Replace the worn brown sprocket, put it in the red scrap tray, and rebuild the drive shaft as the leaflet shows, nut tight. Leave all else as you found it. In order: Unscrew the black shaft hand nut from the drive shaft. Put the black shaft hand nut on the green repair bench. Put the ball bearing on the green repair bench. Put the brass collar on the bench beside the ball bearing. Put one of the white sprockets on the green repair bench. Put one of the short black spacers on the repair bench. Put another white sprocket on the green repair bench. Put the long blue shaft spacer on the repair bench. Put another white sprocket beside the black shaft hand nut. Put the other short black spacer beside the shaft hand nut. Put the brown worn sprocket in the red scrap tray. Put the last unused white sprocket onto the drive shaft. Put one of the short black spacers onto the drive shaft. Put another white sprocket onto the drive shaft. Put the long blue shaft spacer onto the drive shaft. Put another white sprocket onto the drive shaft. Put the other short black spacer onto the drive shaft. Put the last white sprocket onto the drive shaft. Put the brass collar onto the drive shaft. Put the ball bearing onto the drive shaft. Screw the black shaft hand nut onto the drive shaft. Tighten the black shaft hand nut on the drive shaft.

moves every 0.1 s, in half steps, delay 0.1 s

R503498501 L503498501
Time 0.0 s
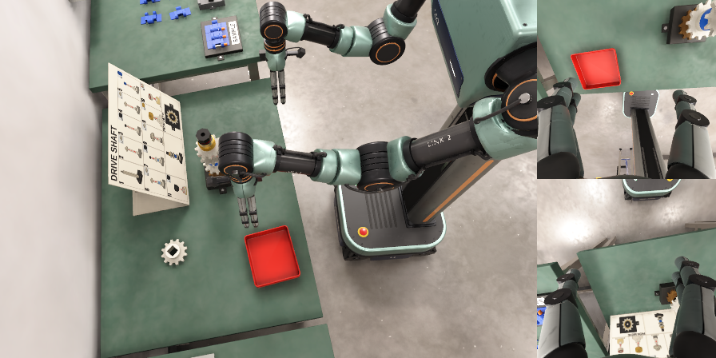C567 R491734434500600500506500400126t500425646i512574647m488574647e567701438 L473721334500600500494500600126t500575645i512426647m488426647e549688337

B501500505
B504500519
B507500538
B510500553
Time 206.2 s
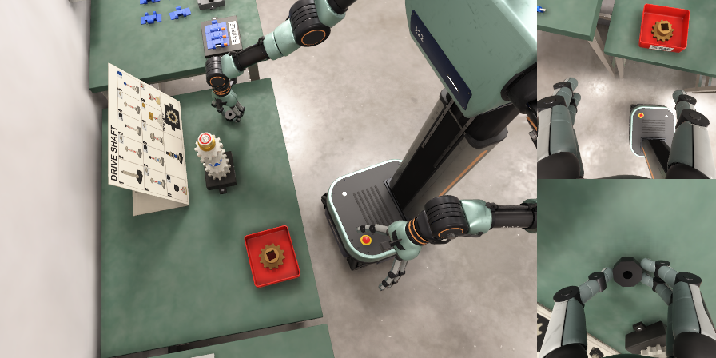C567 R445782436500600500592500461035t500474645i512527646m488526646e515685442 L551737298453587484467500595126t500575645i512426647m488426647e658688312

Ri500492498m500492498
hold
R503494501
R503480501
R502462499
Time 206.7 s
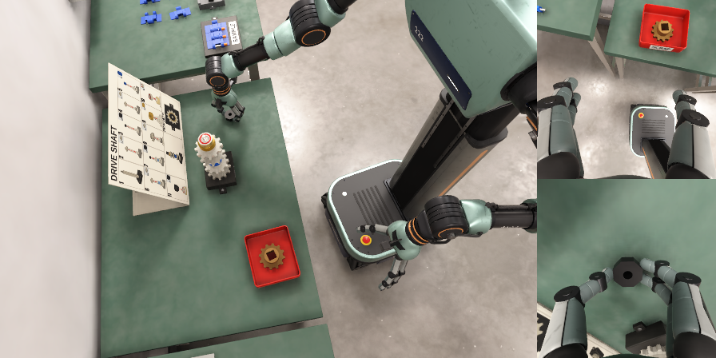C567 R445782436500600500592500461034t500475645i512526646m488525646e515686442 L551737298453587484467500595126t500575645i512426647m488426647e658688312

R501438494
R502416484500502500500
R498406468500504500500
R496406450500508500500
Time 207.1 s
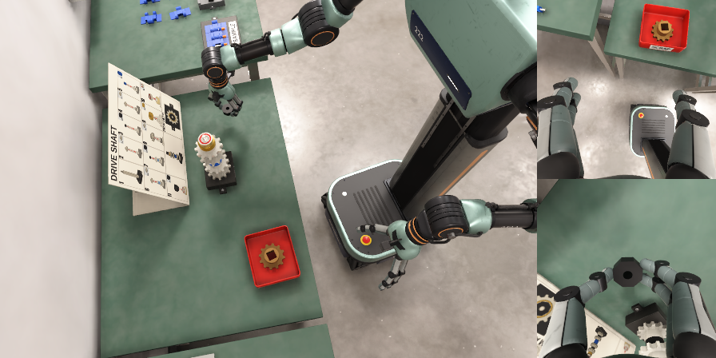C567 R445768434499600500592501460034t500475645i512526646m488525646e522691446 L551737298453587484467500595126t500575645i512426647m488426647e658688312

R493412438499510498500
R492414436499510498500
R493412433500510500500
R494416435500510500500
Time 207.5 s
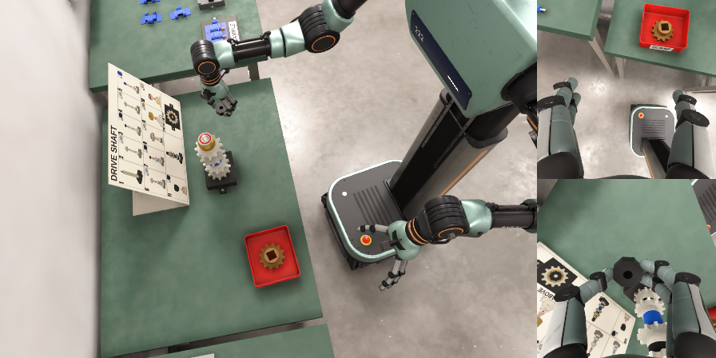C567 R444749421500600500589500454034t500475645i512526646m488525646e522691441 L551737297453587484467500595126t500575645i512426647m488426647e658688312

R493416433500508500500
R493414433500508500500
R495416434499510498500
R494416435499510498500
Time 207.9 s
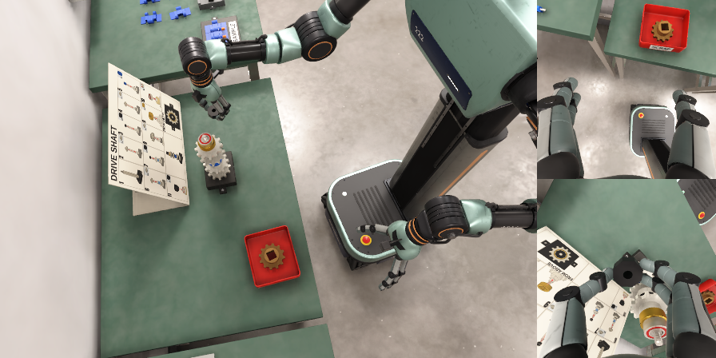C567 R442732407499600500586501448034t500475645i512526646m488525646e518687431 L551737298453587484467500595126t500575645i512426647m488426647e658688312

R493426431502510499500
R493438426502510499500
R494460425500508500500
R494482432498506501500
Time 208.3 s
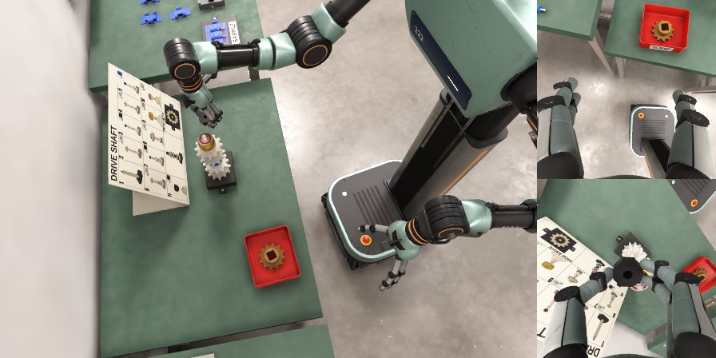C567 R440717392500600500582500442034t500475645i512526646m488525646e513679420 L551737297453587484467500595126t500575645i512426647m488426647e658688312

R496496450498504501500
R495498467500504500500
R500500486
hold
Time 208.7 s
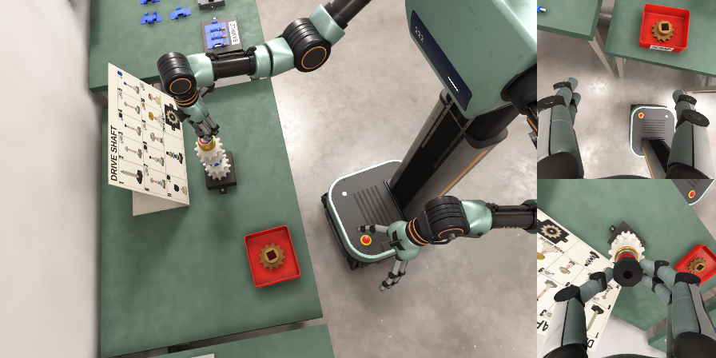C567 R439717382500600501580500439034t500475645i512526646m488525646e511674412 L551737297453587484467500595126t500575645i512426647m488426647e658688312

hold
hold
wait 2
R500498504
hold
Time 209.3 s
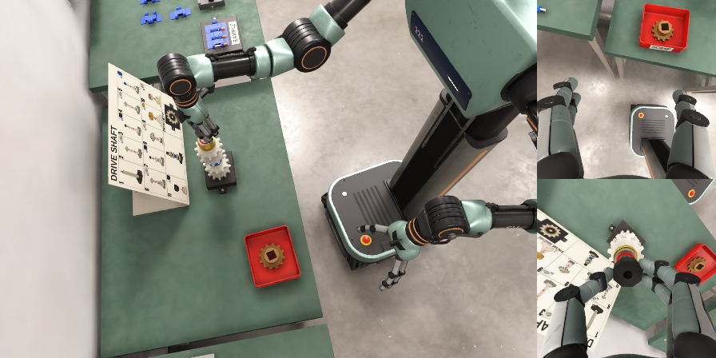C567 R439717382500600500580500440034t500475645i512526646m488525646e511673412 L551737297453587484467500595126t500575645i512426647m488426647e658688312

hold
hold
R501508502
R498516501
R499518503
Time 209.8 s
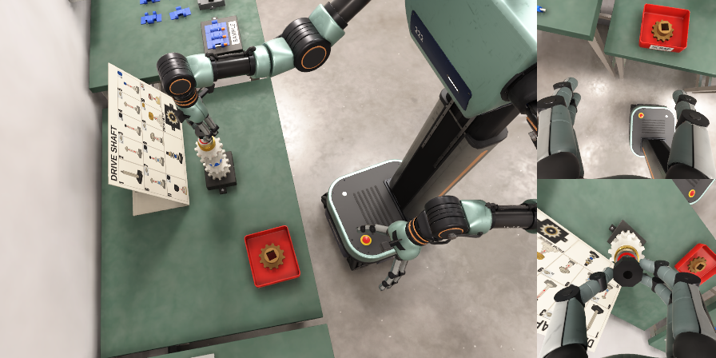C567 R439717382500600500580500440034t500475645i512526646m488525646e511673412 L551737297453587484467500595126t500575645i512426647m488426647e658688312

R499512503
hold
hold
hold
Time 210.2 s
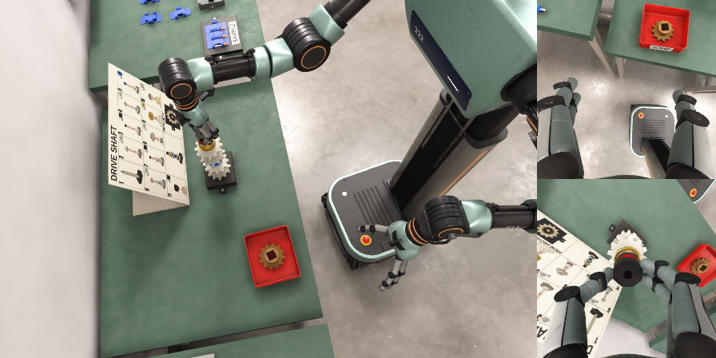C567 R438721382500600500580500440034t500475645i512526646m488525646e511674412 L551737297453587484467500595126t500575645i512426647m488426647e658688312

hold
hold
R503502501
R503504501
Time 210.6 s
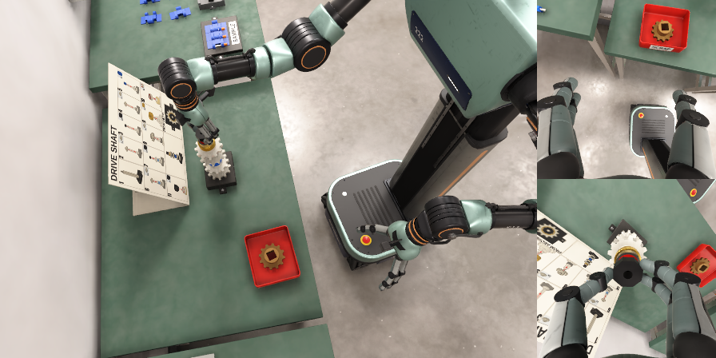C567 R438721382500600500580500440034t500475645i512526646m488525646e511674412 L551737297453587484467500595126t500575645i512426647m488426647e658688312

R503506501
R502498503
hold
hold
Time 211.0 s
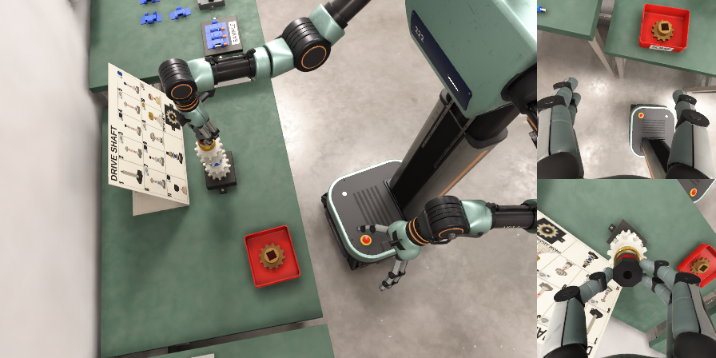C567 R438721382500600500580500440033t500475645i512525646m488525646e511674412 L551737297453587484467500595126t500575645i512426647m488426647e658688312

hold
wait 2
R502498503500546500500
R503498505498592501500t500511496i500492498m500492498
R506498506498614501500t500512496
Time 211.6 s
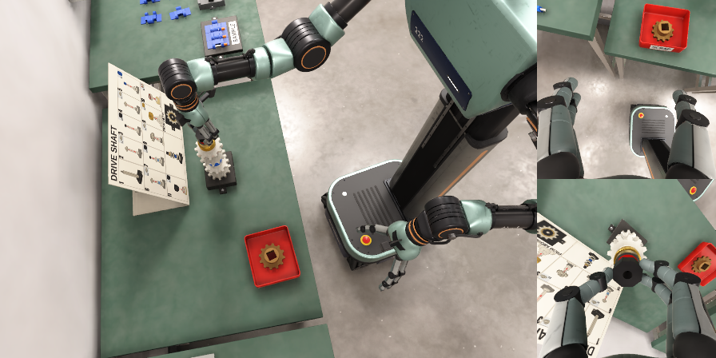C567 R438721382500600500573500431033t500475645i512525646m488525646e511674412 L551737297453587484467500595126t500575645i512426647m488426647e658688312

R506498506500616500500m500491498
R506498506500616500500
R508498505500618500500i500491498
R507498503499616498500
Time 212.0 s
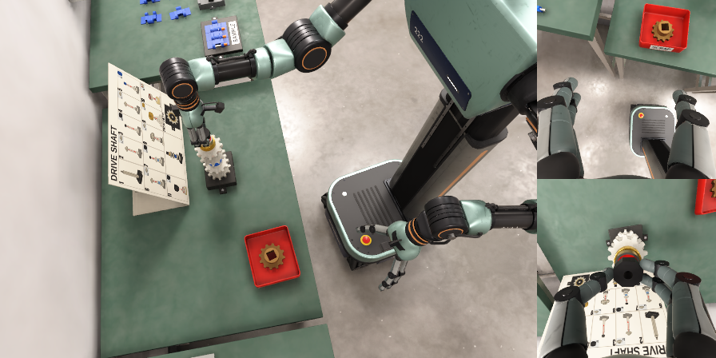C567 R439721382499600500498500400033t500475645i512526646m488525646e512675413 L551737297453587484467500595126t500575645i512426647m488426647e658688312

R508498502499618498500
R508498502500614500500
R508498502500614500500
R507498500499616498500
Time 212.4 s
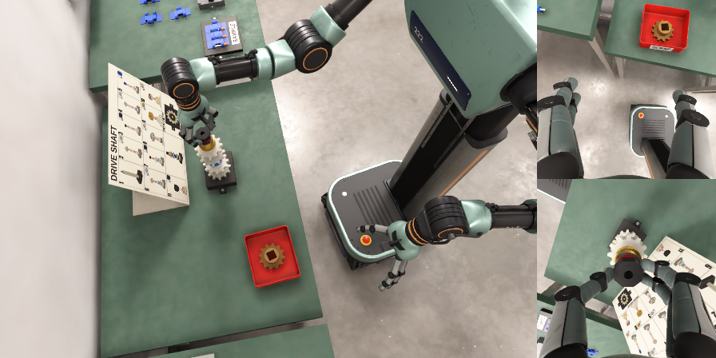C567 R439721382499600500425499434033t500476645i512526646m488526646e513675413 L551737297453587484467500595126t500575645i512426647m488426647e658687312

R507498500499618498500
R507498500499616498500
R506498498499616498500
R506498498499616498500
